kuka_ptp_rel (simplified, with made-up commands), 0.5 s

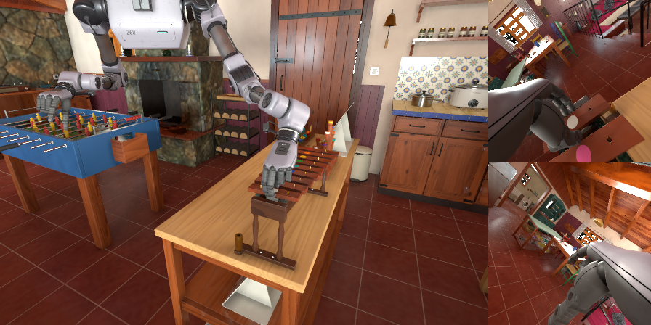R joints -43 6 139 0 -30 -1, 328 -279 368, 49 -3 -87, 87 10 49, 68, tips 15 -11 123, 25 100 125, 5 43 75, -11 40 66, -27 38 60. L joints 27 25 58 49 -62 -50, 575 436 224, -1 1 -100, -86 51 1, 38, tips 15 -20 124, 23 -73 125, 5 -72 125, -12 -43 56, -28 -40 51. Torso joints 711. Base. Camera 1228 326 574, -92 4 -38, 4 100 -1

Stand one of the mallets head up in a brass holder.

R: PTP_REL {A1 -0.90, A2 4.67, A3 -1.33, A4 8.16, A5 -9.87, A6 -7.21}
R: GRIP(38.2)
R: SET_thumb({thumb_x 0.2, thumb_y 17.2, thumb_z 0.2})
R: SET_index({index_x -1.5, index_y -17.4, index_z 0.2})
L: PTP_REL {A1 -13.81, A2 1.54, A3 29.46, A4 -7.22, A5 -4.57, A6 18.91}
L: SET_thumb({thumb_x -0.1, thumb_y -1.5, thumb_z -0.1})
L: SET_index({index_x 0.3, index_y 1.1, index_z 0.0})
L: SET_middle({middle_x 0.0, middle_y 1.1, middle_z 0.1})
L: SET_ring({ring_x -0.1, ring_y 1.7, ring_z 8.0})
L: SET_little({little_x 0.0, little_y 2.5, little_z 7.6})
